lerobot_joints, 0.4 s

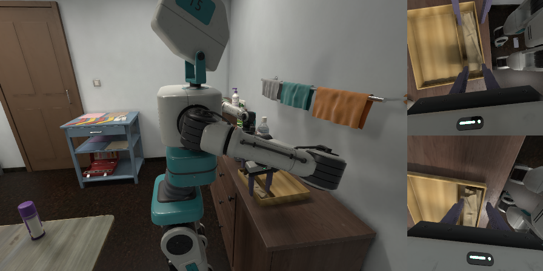R joints 76 28 -101 119 -114 73 2, 343 -34 41, 7 15 -99, -100 -4 -8, 68. L joints 72 55 -89 121 -94 68 -24, 350 137 79, -8 -32 -94, -100 -3 9, 40. Torso joints 397. Base. Camera -10 -725 588, 14 93 -35, 99 -15 -2
{"right_j1.pos": 76.0, "right_j2.pos": 27.7, "right_j3.pos": -100.9, "right_j4.pos": 118.5, "right_j5.pos": -114.2, "right_j6.pos": 72.9, "right_j7.pos": 1.8, "right_grip.pos": 53, "left_j1.pos": 72.3, "left_j2.pos": 55.3, "left_j3.pos": -89.2, "left_j4.pos": 121.0, "left_j5.pos": -93.5, "left_j6.pos": 68.3, "left_j7.pos": -24.2, "left_grip.pos": 31, "t1.pos": 396.8, "forward.pos": 0.0, "left.pos": 0.0, "turn_left.pos": 0.0}

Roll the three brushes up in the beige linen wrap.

{"right_j1.pos": 75.7, "right_j2.pos": 27.4, "right_j3.pos": -102.7, "right_j4.pos": 117.0, "right_j5.pos": -115.1, "right_j6.pos": 72.6, "right_j7.pos": 1.3, "right_grip.pos": 53, "left_j1.pos": 72.3, "left_j2.pos": 55.3, "left_j3.pos": -89.2, "left_j4.pos": 121.0, "left_j5.pos": -93.6, "left_j6.pos": 68.3, "left_j7.pos": -24.2, "left_grip.pos": 31, "t1.pos": 397.0, "forward.pos": 0.0, "left.pos": 0.0, "turn_left.pos": 0.0}
